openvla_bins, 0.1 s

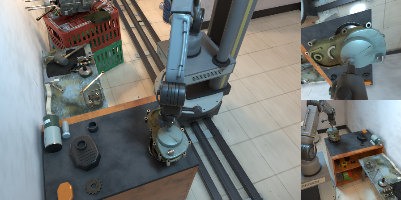R 67 109 834, 0 64 77, 35 72 -60, 0. Base. Camera 946, 0 -64 -77

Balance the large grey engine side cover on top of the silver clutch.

128 131 131 128 128 128 0 128 128 128
